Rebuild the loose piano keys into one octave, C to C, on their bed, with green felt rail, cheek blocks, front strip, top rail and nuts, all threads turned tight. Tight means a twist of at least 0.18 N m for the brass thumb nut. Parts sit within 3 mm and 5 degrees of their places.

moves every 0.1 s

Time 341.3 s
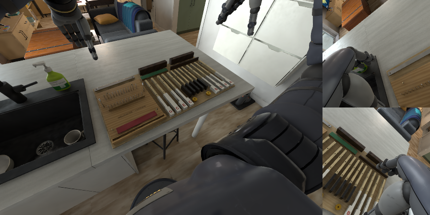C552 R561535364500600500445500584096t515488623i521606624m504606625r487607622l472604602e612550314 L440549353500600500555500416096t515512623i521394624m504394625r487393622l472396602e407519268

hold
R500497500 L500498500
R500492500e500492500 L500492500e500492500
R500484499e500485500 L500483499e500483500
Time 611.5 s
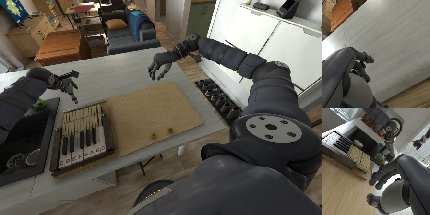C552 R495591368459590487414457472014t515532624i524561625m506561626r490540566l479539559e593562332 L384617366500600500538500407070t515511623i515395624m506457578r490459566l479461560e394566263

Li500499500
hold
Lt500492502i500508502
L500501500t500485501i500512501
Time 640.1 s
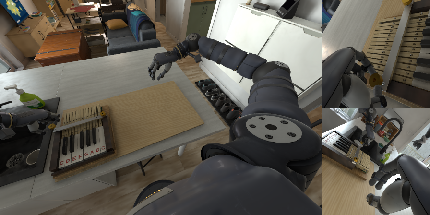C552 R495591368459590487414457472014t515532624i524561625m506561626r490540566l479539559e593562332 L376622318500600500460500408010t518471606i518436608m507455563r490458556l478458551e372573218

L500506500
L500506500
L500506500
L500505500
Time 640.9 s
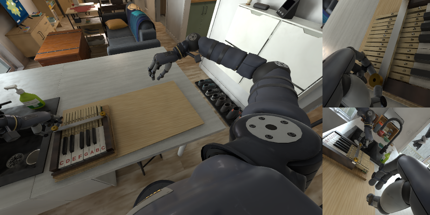C552 R495590368459590487414457472014t515532624i524561625m506561626r490540566l479539559e593562332 L376627318500600500459500409010t518471606i518436608m507455563r490458556l478458551e373574219

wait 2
Rt500499501i500503501m500499499
Rt499490502i499514503m500492492
Rt500475502i497529502m499482476
Rt500464499i494536498m500485462
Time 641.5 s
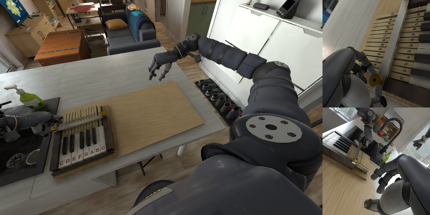C552 R495590368459590487414457472035t515515627i522583628m505546608r490540566l479539559e593562332 L376627318500600500459500409010t518471606i518436608m507455563r490458556l478458551e373574219

Rt501467497i494529496m500493465
Ri494516496m501500476
Rt500491498i497506498m501500488
hold
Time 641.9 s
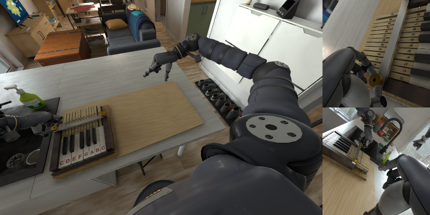C552 R495590368459590487414457472071t515488623i515605624m506543575r490540566l479539559e593562332 L376627318500600500459500409010t518471606i518436608m507455563r490458556l478458551e373574219

Rm500500498
R498501499t500508501i500492501
R493503497500502499500t500511502i500488502
R485507493500504497500t500514500i500488501
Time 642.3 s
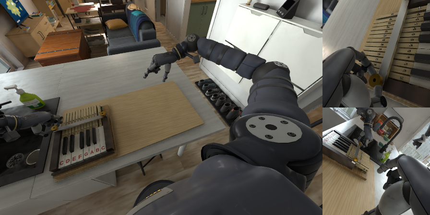C552 R493592367460591488413458474058t515497625i515596625m506544574r490540566l479539559e593563333 L376627318500600500459500409010t518471606i518436608m507455563r490458556l478458551e373574219

R476510489500506495500t500512495i500487491
R467514485500509494500t500510491i500488488
R460517481500511493500t501511484i501489484
R456519479500512491500t501510487i501490490
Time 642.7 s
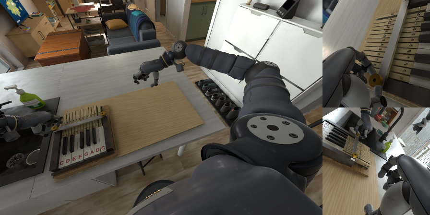C552 R478598361468594492407467486033t516513612i516579610m506544574r490540566l479539559e588564335 L376627318500600500459500409010t518471606i518436608m507455563r490458556l478458551e373574219

R453520479500513491500t501512491i501490495e472498516
R451521478501514491500t499503499i499501500
R450521478501514491500t500505498i501497498m500500498r500500499l500500499
R450521478500513491500t500503499i500496499m501500500r500500501l500500501
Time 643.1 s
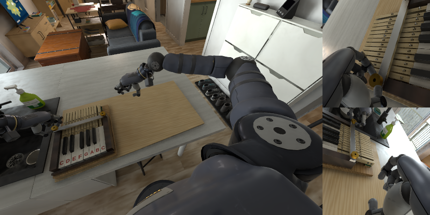C552 R458607352480598497402480505022t516521607i517573607m506544573r490540565l479539559e573564343 L376626318500600500459500409010t518471606i518436608m507455563r490458556l478458551e373574219

R451521478500513491500i501495500m500500501r500500501
R452521478501514491500m500500501
R453521480501513491500t500499500
R457519482501512492500t500502499i500496498m500500499r500500498l500500499
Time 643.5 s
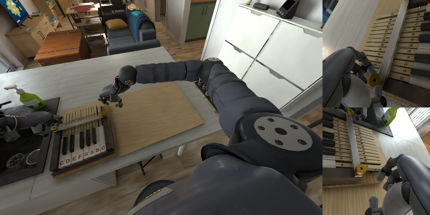C552 R438616343493600499403493523019t516523606i517569608m506544574r490540566l479539560e548567347 L376626318500600500459500409010t518471606i518436608m507455563r490458556l478458551e373574219

R463517484501511493500t501502500i500499500m500500499r500500499l500499500
R472512488501508495500t500502500i500498499
R482508492500505497500i500502501m500500501r500500501e473501496
R491505496500503498500
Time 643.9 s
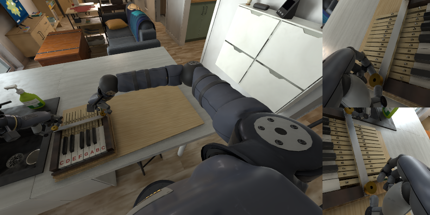C552 R428621338500600500406500533016t517525606i517568607m506544574r490540566l478539560e531570346 L376626318500600500459500409010t518471606i518436608m507455563r490458556l478458551e373574219

hold
R500500500
hold
hold
R499505500
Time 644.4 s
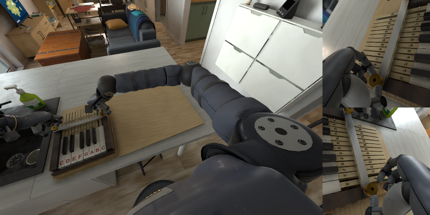C552 R427621338500600500406500534017t517525606i517569608m506544575r490540566l478538560e530570345 L376626318500600500459500409010t518471606i518436608m507455563r490458556l478458551e373574219

R499509500
R500511500
R500509500t501504500i500496500
R500508500i500495500
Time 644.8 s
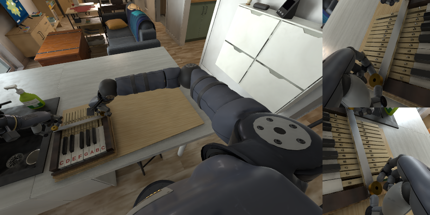C552 R427626338500600500406500534014t517527606i517567608m506544575r490540566l478538560e529572345 L376626318500600500459500409010t518471606i518436608m507455563r490458556l478458551e373574219

R500505500t501504500i501495500
R501503500i501495500
R501501500t500499500i500498499
Rt500501499i500496498m500500498r500500498l501501498
Rt500505498i501493497m500500497r500500497
Rt500506498i501493497m500500497r500500497l501501497
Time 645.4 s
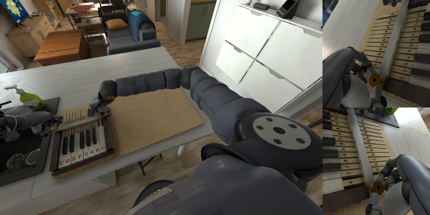C552 R427627338500600500406500534009t517529606i518564607m506544572r490540564l479540558e529573344 L376626318500600500459500409010t518471606i518436608m507455563r490458556l478458551e373574219

Rt500507498i501492497m500500497r500500497
R501500500500502500500m500500497r500500497l500500498 L501500500500502500500t500494497i501507498r500499500
R501500500500512500500m500500497r500500497l500500498 L501500501500512500500
R501500500500523500500t501506498i502491497m500500497r500500497l500500498 L500500501500523500500i501508497
R501500500500533500500m500500497l500501498 L501500502500533500500t500494497
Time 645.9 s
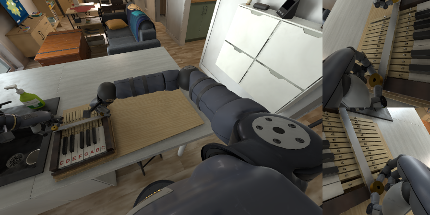C552 R427627338500600500413500549009t517530606i518564608m506544568r490540560l479540555e528574344 L376626318500600500445500417010t518471606i518436608m507455563r490457556l478458551e374575222

R501500500500537500500t501505498i501493497e479507492 L501500502500537500500t500495498i501506498
R501500500501535500500t500502499i500498499m500500501r500500501l500500501 L501500501500535500500t500498499i501502499
R501500500501528500500t499499500i499501500m500500502 L501500501500527500500t500501500i500499500
R501500500501511500500t499498500i499502500 L501500501499509500500t499502500i499498500
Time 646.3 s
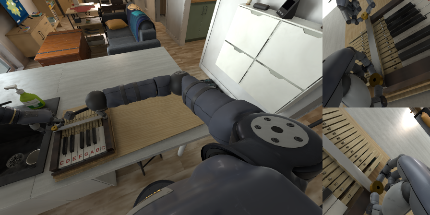C552 R427627338500600500446500584010t517530606i518565608m506544568r490540560l478540555e519577340 L376627318500600501412501452011t519471606i518435608m507455563r490457556l478458551e378575236

R500501501500493500500t499496501i499503499 L501500501499490501500t499504500i499497500
R500500501500479500500t500495500i500504499 L500500500499472501500t499504500i500496500e489500471
R500499500500471500500t500494500i499505500m500500503r500500502l500500502 L499500499500460500500t498506501i499495499m500501505r500502503l500502503
R500499499500468500500t500496500m500500504e520490509 L499500497500456500500t499504500m500501506r500501503l500501503
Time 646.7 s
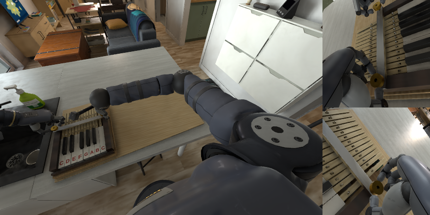C552 R427627338500600500427500569018t516524606i517569607m506544569r490540561l478540555e524576342 L376627318500600499433499425019t517476607i517430608m507455564r490457557l478458551e374575226

R500500500500468500500m500500504r500499503 L500500497501457500500t499501500m500500506r500502506l501502506
R499499501500469501500i500501500m500500503r500500502l500500502 L500500499501458500500m500500506l500501504
R500500501499470501500r500500502 L501500499500459499500m500501505l500500503e499505482
R500499501499470500500r500500502 L502500500500459500500r500500502l500500502e505520489
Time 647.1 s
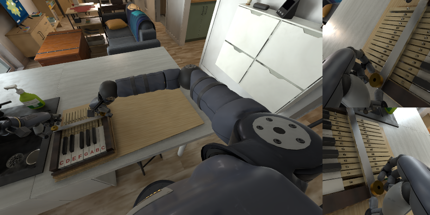C552 R427627338500600500404500529021t516522607i517572608m506544573r490540564l478540558e530572345 L376626318500600499489499401020t516478607i517428607m507456572r490459563l478460557e372574215

R499499500500468500500m500500501r500500502l501500501e502489503 L501500499500457500500r500500502e512535497
R499500500500465500500 L500500499500452500500m500500501r500500502e518541507
R499500501500462500500l501499501 L499500499500448500500r500500502l501500501
R499500500499461500500 L500500499500446501500
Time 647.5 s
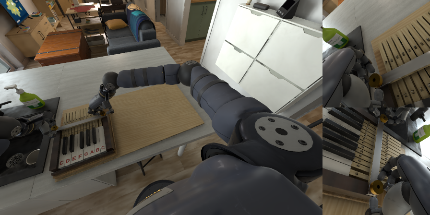C552 R427627339501600501402501480021t516522607i517572608m506543574r490540566l479540559e528570345 L376626317501600500554499416020t516478607i517428607m507457574r490459565l478460559e378588217

R499500499499460501500t500501500i500499500 L501500500499445501500l501501501
R499500499500458501500t500504499i500497499m500500499r500500499l500500499 L502501500499443500500t500497499i500503499m500500499l500501500
R499500499500459500500t500501500i500499500m499500500r500501500l500500501 L502500500499444500500t500499500i500501500m499500500
R499499499500463500500t501503499i501497499m500500499r500500499l500500499e463496487 L502500499498450501500t500497499i500503499m500500499r500500499l500500499
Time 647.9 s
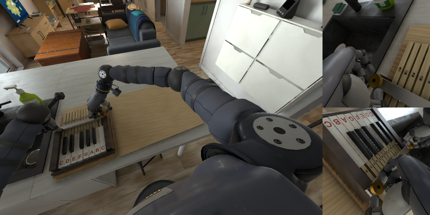C552 R426627338500600500430500428018t516524606i517570607m506544574r490540566l479539559e517573341 L376626317501600502598500482018t516476606i517430607m506457574r490459566l479461559e387595233

R499499499500469500500t501503500i501496500m500500501r500500501l500500501 L502500500498458500500t501497500i501504501m500500501r500500501l500500501e516493538
R500500499500478500500 L502500500498470500500r500500501l500500501e498474526
R500500499500487500500t500503501i500496501 L501500499499482500500t501497501i501504501e489470515
R500499500501494500500i500496501 L500500498499492500500i499500500
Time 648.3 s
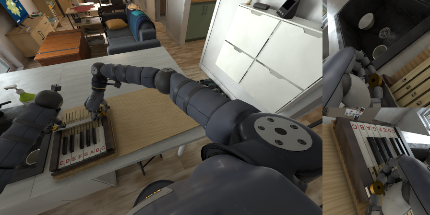C552 R426627338500600499459499409013t517527606i518566607m506543575r490540566l479539560e506571336 L377626317500600501596500528013t517473606i518434608m506457575r490460566l478461560e389588244

Rt500503500i500498500 Lt500497500i499499500
Rt500500499m500500499r500500499l500500499 Lt500501499i500502499
Rt500503498i500496498m500500497r500500497l500500498 Lt500498498i501507497m500500498r500500498l501499498
Rt501506497i501492496l501500497 Lt500495497i502509496m500500497r500500497
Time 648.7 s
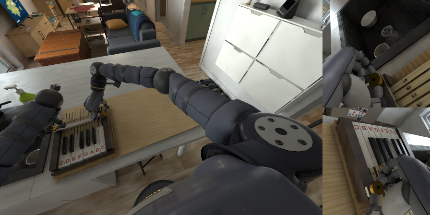C552 R426626338500600500460500408011t517528606i518565608m506543573r490540565l479539559e506571336 L377626317500600500596500529012t517472606i517434608m506457574r490459566l479461559e388587245

Rm500500497r500500497 Lt500494498m500500497l501500497
R501500501500506500500t501507498i502492497m500500497r500500497l501501497 L501499500500505500500t500493498i501508497m500500497r500500497l500500497
R501500501500514500500m500500497r500500497 L500499500500513500500t501495499i501506499m500500497r500500497
R501500501500526500500i501492497m500500497r500500497l500500498 L500499500500526500500t500498500i500504500m500500497r500500497l500500498
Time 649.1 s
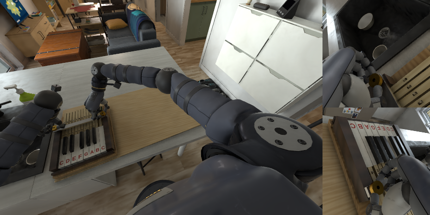C552 R426627338500600500452500412009t517529606i518564608m506544569r490540561l479540555e509571338 L377626317500600500598500521010t518471606i518436607m506457570r490460562l479460556e387586243

R502500501500537500500m500500497r500500497l500500498e539501516 L499499500500537500500m500500497r500500497l500499498e480492468
R502500501500542500500t501507497m500500497l500500498 L499500500500542500500m500500497l500499498
R502500501500543500500m500500497r500501497l500501498 L499500500500542500500t500497498i501504498m500500497r500499498l500499498
R502500501500542501500 L499500500501541500500t500496498i501505497r500499498l500499498
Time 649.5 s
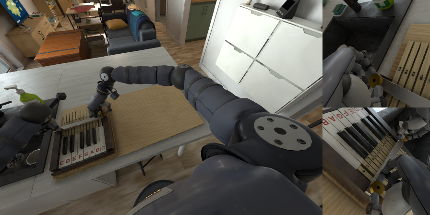C552 R426627339501600501412501453009t518530606i518564608m506544566r491540558l479540553e524571344 L376627317500600499593500464010t518471607i518436608m506457566r490459559l479459553e379584230

R502500500500540501500m500501498l500501498 L499500500501540499500i501506497m500499498e486489467
R502500500500539501500m500501498r499501499e513492505 L499500500500539499500t499495498m500499498r499499498l500499499
R502500500500538500500 L499500500500538500500t499494497i501507497
R502500500500539500500 L499499501501539500500m500499499l500500499e491485479
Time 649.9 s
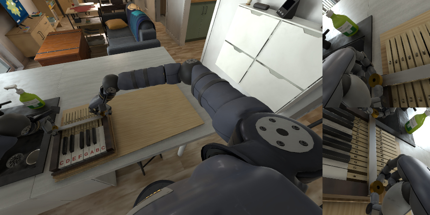C552 R427627338501600500400501508010t518530606i518564608m506545563r490541557l478541551e530568346 L376627317500600499558500419010t518471606i518436608m506456564r490458557l478458552e374579218

R502500500500541500500r500502499l500501500 L499499501501541499500r500499499
R501500499501543501500 L499499501500542499500
R501500499501542500500 L499499501500542499500
R501500499500541500500 L499499501501541499500
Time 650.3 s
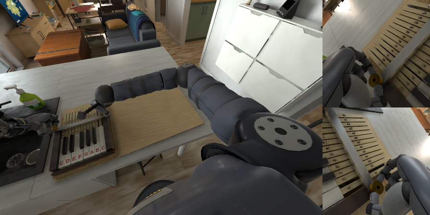C552 R427627338500600500423500563010t518530606i518564608m506545563r490543556l478542551e525571344 L376627317499600499501499400010t518470606i518436608m506455563r490457556l478458551e372574214

R501500499500542500500 L500499502501541499500
R501500499501543499500e467508485 L500499502500542499500
R500500499501543499500 L500499502500544499500
R500500499500543499500 L500499502500544499500
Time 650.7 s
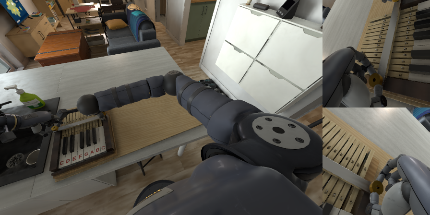C552 R427627338500600500474500597010t518530606i518564608m506545563r490543556l478542551e512576338 L376627318500600500443499418010t518470606i518436608m506455563r490457556l478459551e374575223

R500500499500542499500t499505498i501493497e465507478 L501499502500543499500t499496498
R500500499501534499500t500502499i501497499 L501499501500534499500t500498499i501503499
R500500500501522499500t500499500i500501500e482497489 L501499501500522500500t500501500i500499500
R501500500500505500500t501498500i500502500e495490501 L500499501500505500500t499502500i500498500
